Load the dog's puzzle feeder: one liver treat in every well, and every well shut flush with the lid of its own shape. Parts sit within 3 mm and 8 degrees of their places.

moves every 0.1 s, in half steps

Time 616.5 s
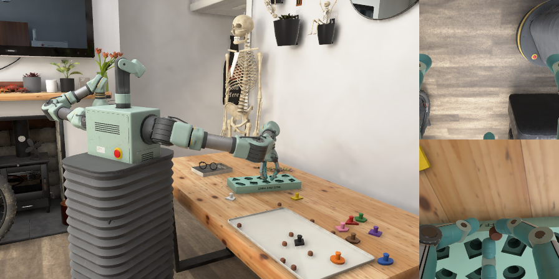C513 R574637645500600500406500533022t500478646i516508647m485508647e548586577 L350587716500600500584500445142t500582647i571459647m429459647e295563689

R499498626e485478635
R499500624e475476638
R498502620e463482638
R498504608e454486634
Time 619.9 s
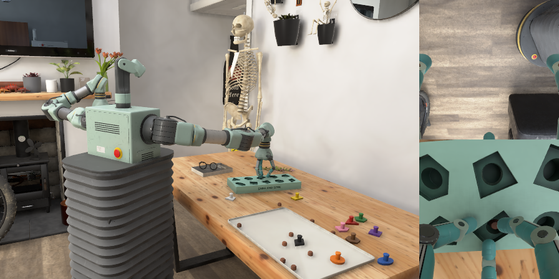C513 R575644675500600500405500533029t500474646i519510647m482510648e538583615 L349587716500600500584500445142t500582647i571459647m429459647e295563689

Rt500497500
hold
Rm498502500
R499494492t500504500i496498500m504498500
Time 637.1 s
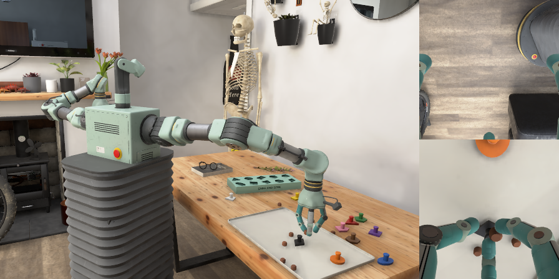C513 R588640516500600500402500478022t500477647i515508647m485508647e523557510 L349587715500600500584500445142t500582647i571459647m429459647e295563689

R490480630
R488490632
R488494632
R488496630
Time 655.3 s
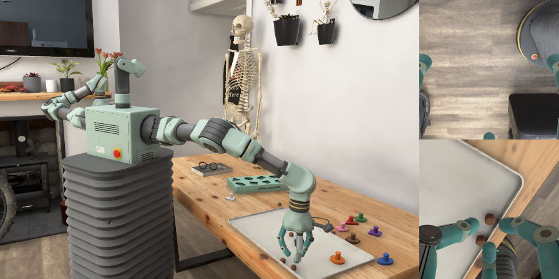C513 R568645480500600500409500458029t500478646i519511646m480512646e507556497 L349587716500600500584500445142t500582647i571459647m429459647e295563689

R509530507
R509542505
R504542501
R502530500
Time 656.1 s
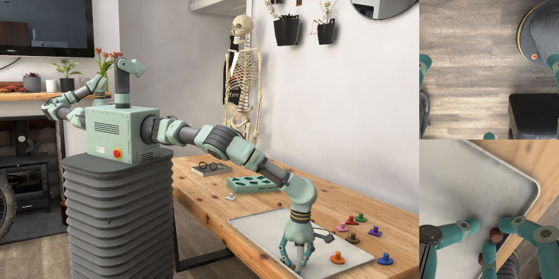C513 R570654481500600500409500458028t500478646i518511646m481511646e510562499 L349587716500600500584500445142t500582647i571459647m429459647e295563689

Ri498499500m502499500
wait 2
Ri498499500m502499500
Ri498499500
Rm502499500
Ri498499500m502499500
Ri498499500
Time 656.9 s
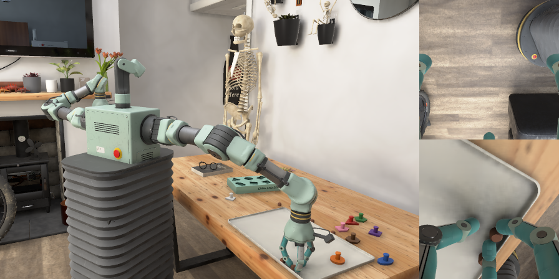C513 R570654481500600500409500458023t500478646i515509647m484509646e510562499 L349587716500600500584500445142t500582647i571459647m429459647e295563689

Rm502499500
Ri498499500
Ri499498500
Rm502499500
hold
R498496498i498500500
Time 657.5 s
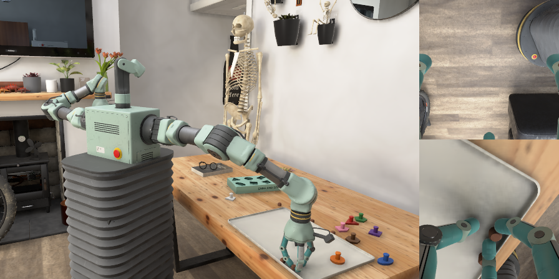C513 R570654481500600500409500458022t500478646i515508647m485509647e510562499 L349587716500600500584500445142t500582647i571459647m429459647e295563689

R498482498m501499500
R498464502i498501500
R497434517
R495414539
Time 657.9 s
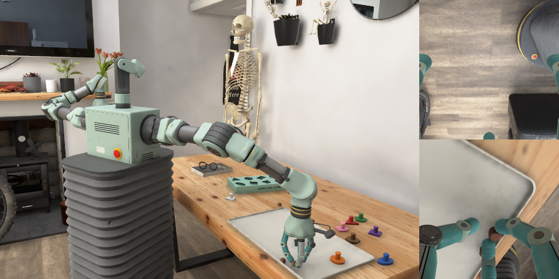C513 R570649482500600500409500458022t500478646i515508647m484508647e509558498 L350587715500600500584500445142t500582647i571459647m429459647e295563689

R495416574e475434496
R491438603
R491466625
R491486634
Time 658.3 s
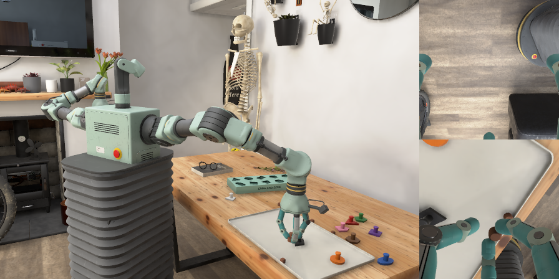C513 R569637498500600499409500458022t500478646i515509647m484508647e506547498 L349587716500600500584500445142t500582647i571459647m429459647e295563689

R491496637
R491498637e523492518
R491498636
R491498636
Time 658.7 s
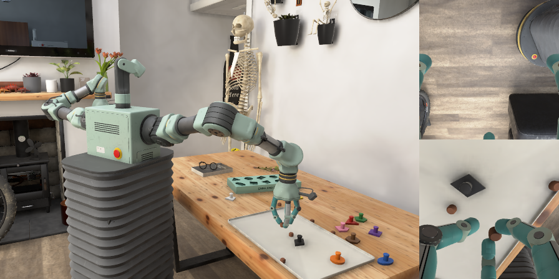C513 R568637522500600499409500458022t500478646i515509647m484508647e509544502 L350587716500600500584500445142t500582647i571459647m429459647e295563689

R491498636
R491498636
R491498636e549526534
R489498638e554536539
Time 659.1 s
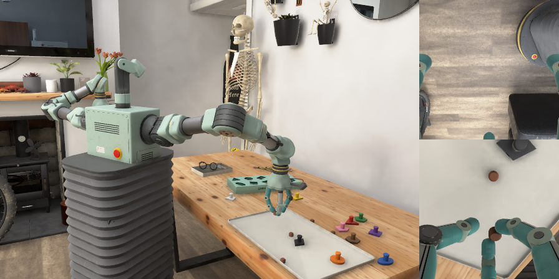C513 R567637546500600499409500458022t500478646i515509647m484508647e517546508 L349587716500600500584500445142t500582647i571459647m429459647e295563689

R491498637e556546543
R491498636
R491498636
R491498636
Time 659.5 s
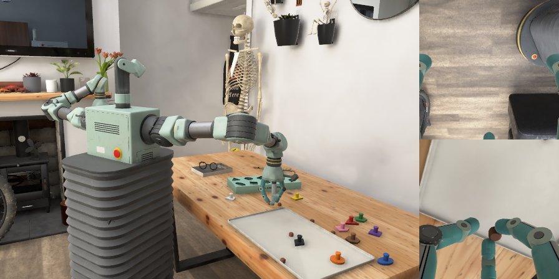C513 R566637571500600500409500458022t500478646i515509647m484508647e528555516 L349587716500600500584500445142t500582647i571459647m429459647e295563689

R491498636
R491496636
R491498636
R491498636
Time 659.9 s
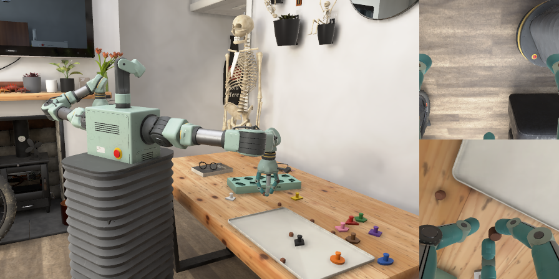C513 R565637595500600500409500458022t500478646i515509647m484508647e538570530 L350587716500600500583500445142t500582647i571459647m429459647e295563689

R491498637
R489496638
R489496636e529550633
R491498636e521536634
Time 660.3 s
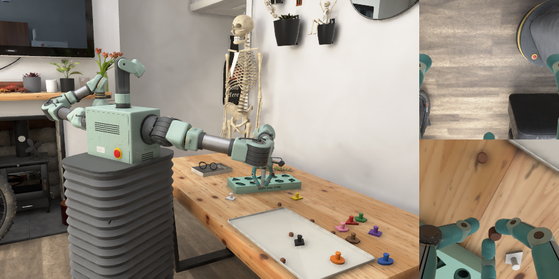C513 R563637620500600500409500458022t500478646i515509647m484508647e545583552 L350587716500600500584500445142t500582647i571459647m429459647e295563689

R491500636e513526636
R491506634e505522637
R492514627
R492524615
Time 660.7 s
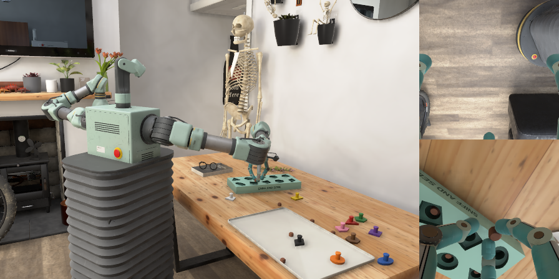C513 R562638644500600499409499458022t500478646i515509647m484508647e547587576 L350587716500600500584500445142t500582647i571459647m429459647e295563689

R494532582e490510583
R496534545e492510546
R500524512e497506517
R500510500
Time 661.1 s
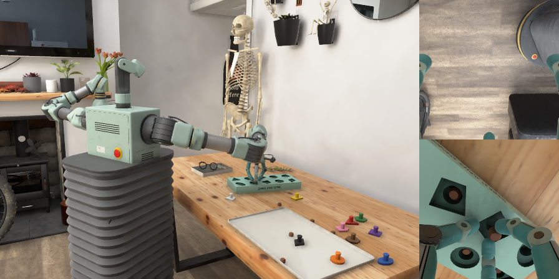C513 R562644655500600499409500458022t500478646i515509647m484508647e546589586 L349587716500600500583500445142t500582647i571459647m429459647e295563689

hold
hold
hold
hold
Ri499500500m501500500
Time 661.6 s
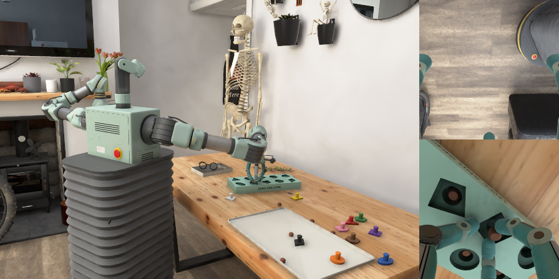C513 R562644655500600500409500458022t500478646i515509647m484508647e546589586 L349587716500600500584500445142t500582647i571459647m429459647e295563689

Rt500499500i501500500m499500500
Rt500497500i502501500m498501500
Rt500496500i503502500m497502500
Rt500495500i505503500m495503500
Rt500495500i509505499m492505499
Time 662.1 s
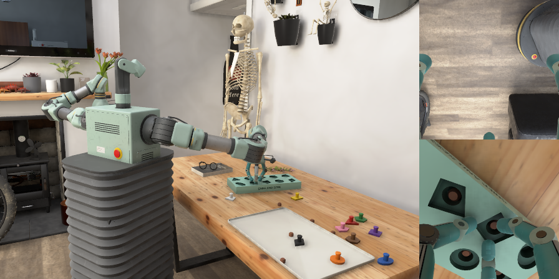C513 R562644655500600500409500458029t500474646i518510647m481510647e546589586 L349587716500600500584500445142t500582647i571459647m429459647e295563689

Rt500499500i507504499m494504499
hold
R500496498t500504500i497498500m504499500
R501488492t500504500m504498500
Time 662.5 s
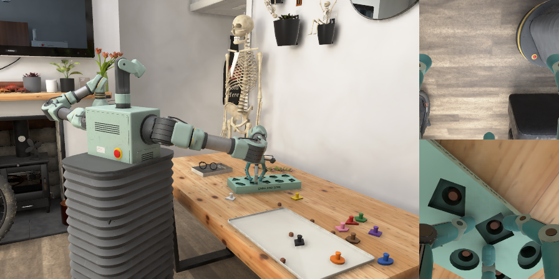C513 R562644655500600500409500458039t500472646i524514647m476513646e546589586 L349587716500600500584500445142t500582647i571459647m429459647e295563689

R500480478t500504500m504498500
R501478445t500504499i495498498m504498498
R499484411t500510496i487493494m513493494
R500490382t500502500i496498499m503498499
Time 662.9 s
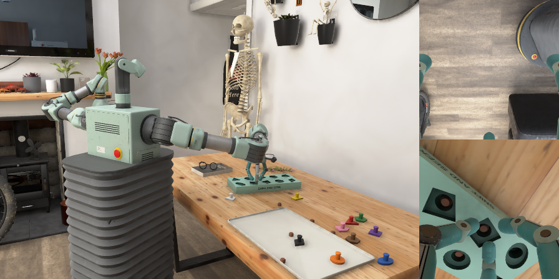C513 R562641647500600500409500458023t500479645i516510645m483510645e547588578 L349587716500600500584500445142t500582647i571459647m429459647e295563689

R500494370t500505498i492495497m507496497
R501494368t500495502i507504503m494504503
R499496368500498500500t500496502m494504503
R499498368
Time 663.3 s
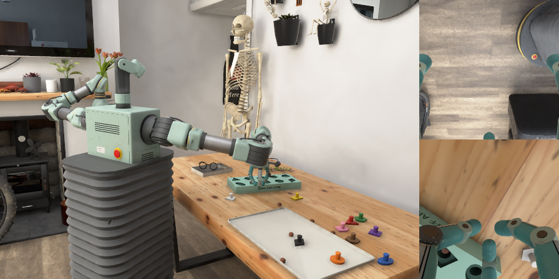C513 R562641627501600500409501458019t500480645i514508644m485509644e546584556 L350587716500600500584500445142t500582647i571459647m429459647e295563689

R499498366
R501498366500498502500
R501496366
R501496368
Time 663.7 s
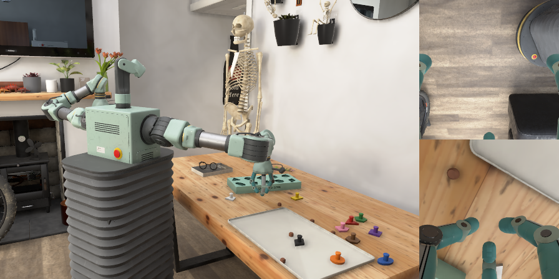C513 R562641601500600500410500457029t500477647i519511646m481511646e540574534 L350587716500600500584500445142t500582647i571459647m429459647e295563689

R499498368500498500500
R499498368
R499498366500498500500
R499496366
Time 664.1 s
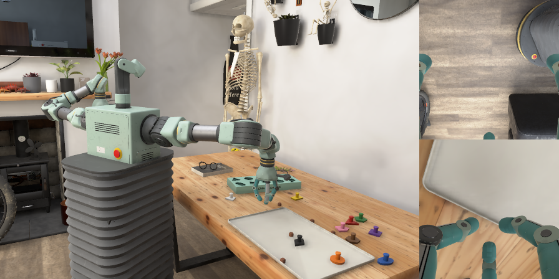C513 R562641578500600500410501456029t500477647i519511646m481511646e531558519 L349587716500600500584500445142t500582647i571459647m429459647e295563689

R499496368500498500500
R499498368e443448451
R501498368e443460453
R501498366500498500500e444468457
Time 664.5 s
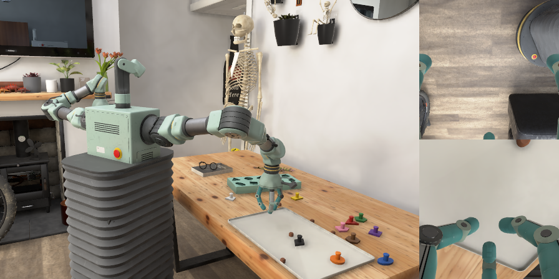C513 R562641554500600501411501455029t500477647i519511646m481511646e520547509 L349587716500600500584500445142t500582647i571459647m429459647e295563689

R499498366e447472463
R499498366e449478466
R499496368498498500500e454484469
R499496368e458492471
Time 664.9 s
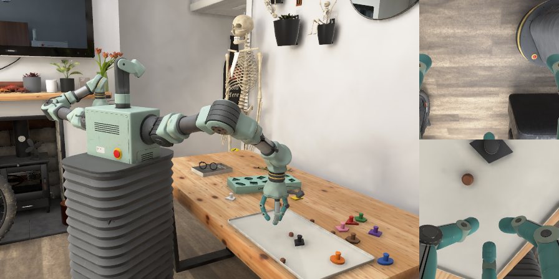C513 R562641531500600501411500454029t500477647i519511646m481511646e510543503 L349587716500600500584500445142t500582647i571459647m429459647e295563689

R499498368500498500500
R499500368500498500500
R499502368
R500506372
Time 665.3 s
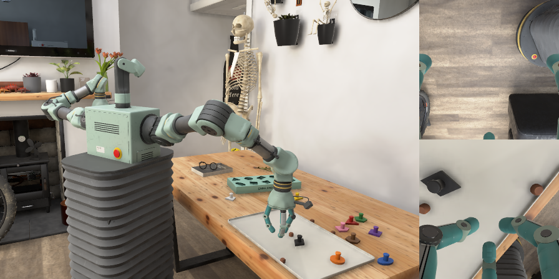C513 R562641511500600501412500453029t500477647i519511646m481511646e504543498 L349587716500600500584500445142t500582647i571459647m429459647e295563689

R500512382
R499518413
R498518443
R500512474
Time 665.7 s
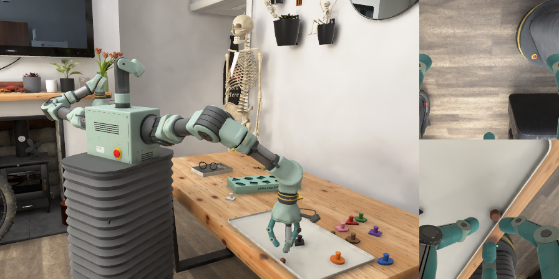C513 R562644491500600501412500453029t500477647i519511646m481511646e503548496 L349587715500600500584500445142t500582647i571459647m429459647e295563689

hold
hold
R498498500
hold
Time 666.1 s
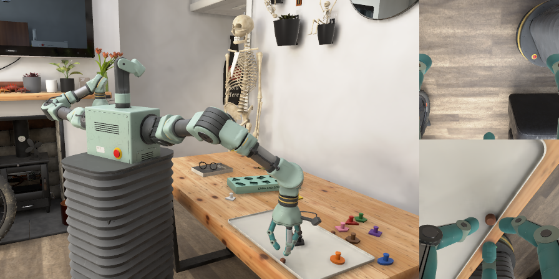C513 R562645489500600500412500453029t500477647i519511646m481511646e503548496 L349587716500600500584500445142t500582647i571459647m429459647e295563689

hold
R502504502
R507514505
R509530507e511526502
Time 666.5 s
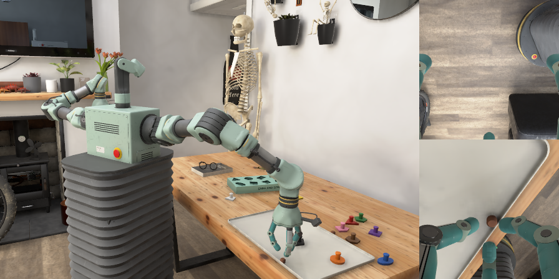C513 R562646490500600500412500453029t500477647i519511646m481511646e504549497 L349587716500600500584500445142t500582647i571459647m429459647e295563689

R507542507500502500500
R505540503
R502530500
hold
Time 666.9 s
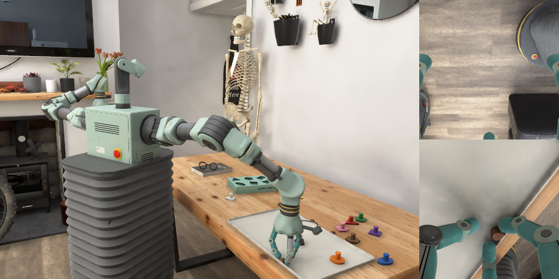C513 R564653491500600500411500454029t500477647i519511646m481511646e506554497 L350587716500600500583500445142t500582647i571459647m429459647e295563689

R498506498
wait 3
Ri498499500m502499500
hold
hold
Ri498499500m502499500
hold
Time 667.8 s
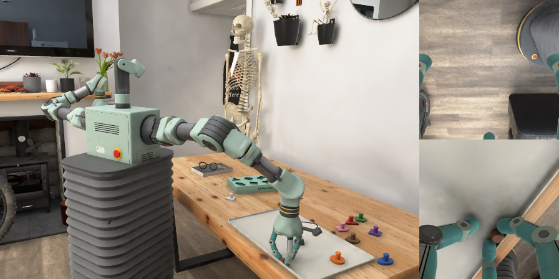C513 R564654491500600500411500453025t500477647i517510646m483510646e507555497 L349587716500600500584500445142t500582647i571459647m429459647e295563689

Ri498499500m502499500
Rm502499500
Ri498499500
Rm502499500
Ri498499500
Rm502499500
hold
Ri498499500m501499500
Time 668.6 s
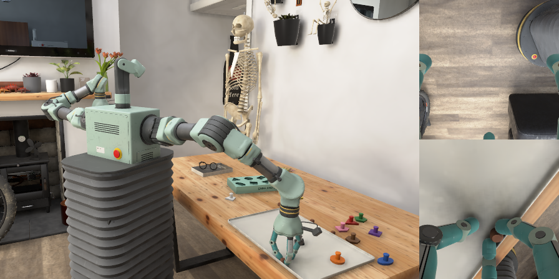C513 R564654491500600500411500453022t500477647i515509647m485509647e507555497 L349587716500600500584500445142t500582647i571459647m429459647e295563689

R498494498
R498484498
R497468505m502499500
R495448527500502498500
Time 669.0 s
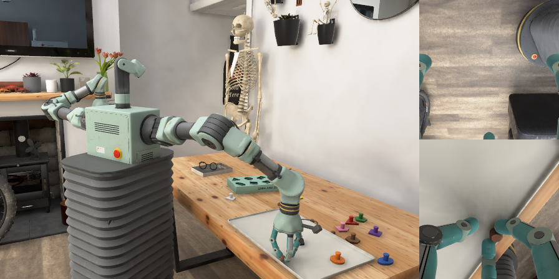C513 R564651491500600500411500454022t500477647i515508647m484508648e506553497 L350587715500600500584500445142t500582647i571459647m429459647e295563689

R492438558500504498500
R487442591500510500500
R483458613500512500500e498458511
R481474625502514502500
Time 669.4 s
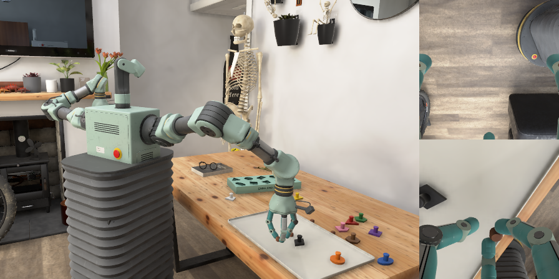C513 R562642504500600499409500458022t500477647i515508647m485508648e504544498 L349587716500600500584500445142t500582647i571459647m429459647e295563689

R482486629502516500500
R482492629502516500500
R482496631500516500500
R482496629500516500500
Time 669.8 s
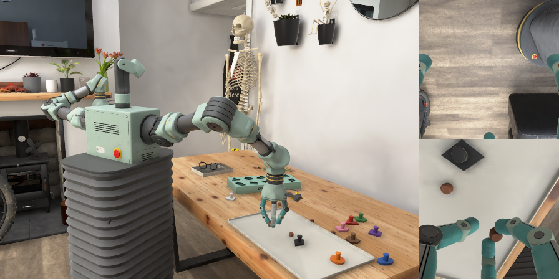C513 R559641530501600500405500467022t500477647i515508647m485508648e508541502 L349587716500600500584500445142t500582647i571459647m429459647e295563689

R482498629500516502500e543516527
R482498629502516500500
R482498629502516500500
R482498629502516500500
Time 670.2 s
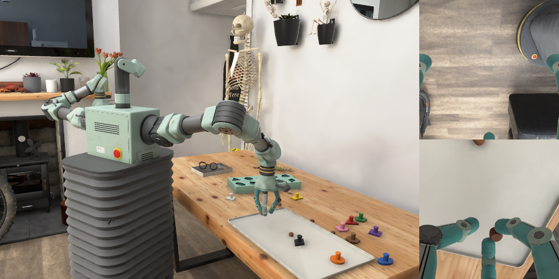C513 R556641553500600500403500477022t500477647i515508647m485508648e516544507 L349587716500600500584500445142t500582647i571459647m429459647e295563689

R482498629502516502500
R482498629502514502500
R482498629500514500500
R482498629500514500500
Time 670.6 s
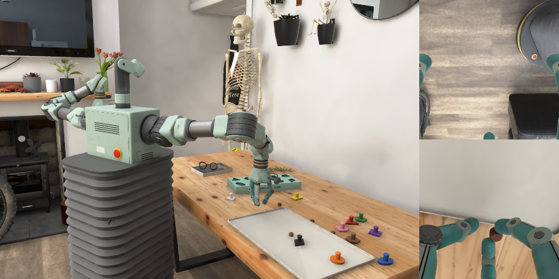C513 R554641574500600500401500484022t500477647i515508647m485508648e527553515 L349587716500600500584500445142t500582647i571459647m429459647e295563689

R482498629500516500500
R482498629502516500500
R482498629502516500500
R482498629500516500500
